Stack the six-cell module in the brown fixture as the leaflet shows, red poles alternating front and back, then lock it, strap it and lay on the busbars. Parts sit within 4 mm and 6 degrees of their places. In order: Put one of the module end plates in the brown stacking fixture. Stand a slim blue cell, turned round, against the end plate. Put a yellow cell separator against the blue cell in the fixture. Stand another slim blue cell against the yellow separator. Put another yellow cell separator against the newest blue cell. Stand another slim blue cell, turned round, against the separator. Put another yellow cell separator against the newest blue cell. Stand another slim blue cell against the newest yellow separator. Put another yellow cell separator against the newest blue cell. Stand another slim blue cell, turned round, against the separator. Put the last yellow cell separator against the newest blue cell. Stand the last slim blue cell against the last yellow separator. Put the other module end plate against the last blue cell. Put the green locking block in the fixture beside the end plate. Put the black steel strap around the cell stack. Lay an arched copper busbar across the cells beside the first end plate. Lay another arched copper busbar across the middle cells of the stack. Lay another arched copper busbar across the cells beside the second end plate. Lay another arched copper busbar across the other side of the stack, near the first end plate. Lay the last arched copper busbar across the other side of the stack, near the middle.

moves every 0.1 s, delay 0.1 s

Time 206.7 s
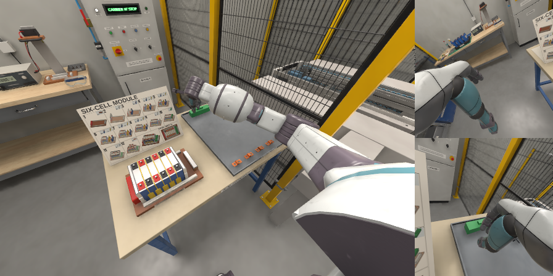C546 R480622432488598516525488596020t522538653i530578655m506579655e583591346 L342571247500600500574500433119t521513652i530370654m506370654e377495116 E472546

R503507523497518502500
R503507523498517502500
R503507523498517502500
R504507523498517502500
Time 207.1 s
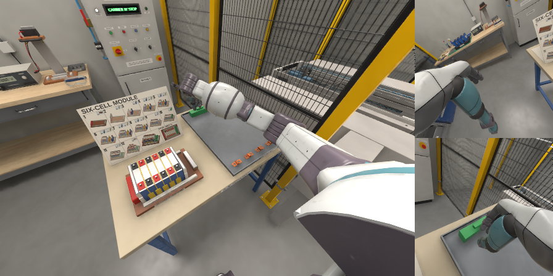C546 R482625442488598515548492588020t522538653i530578655m506579655e572592349 L342571247500600500574500433119t521513652i530370654m506370654e377495116 E472546

R503507523499518502500
R503507522499518502500
R503509522499517502500e469493506
R503508521499516502500e471492506
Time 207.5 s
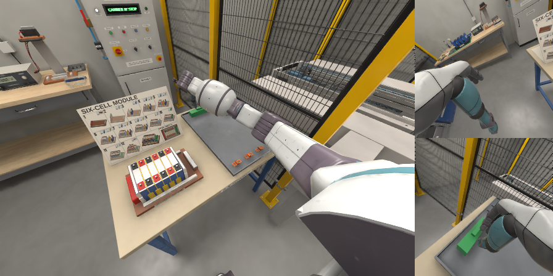C546 R483628451489598515568496574020t522538653i530578655m506579655e560591350 L342571247500600500574500433119t521513652i530370654m506370654e377495116 E472546

R503507519499515502500e473492505
R502506514499512502500
R501503510500508501500
R501502505501504500500
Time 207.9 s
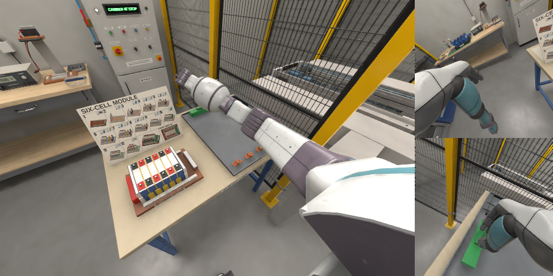C546 R484630459489598516581500558020t522538653i530578655m506579655e550588352 L342571247500600500574500433119t521513652i530370654m506370654e378495116 E472546

R500501502
hold
R500500500500500500500
R500500500
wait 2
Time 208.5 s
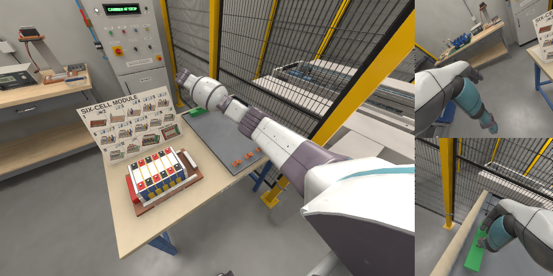C546 R485631460489598517583500555020t522538653i530578655m506579655e547587352 L342571247500600500574500433119t521513652i530370654m506370654e378495116 E472546

hold
Rt500499500i500501500
Rt499490502i500514501m500505501
Rt499466502i501541497m499528500
Rt499442492i500562486m499557492
Rt498436479i500561476m500567479
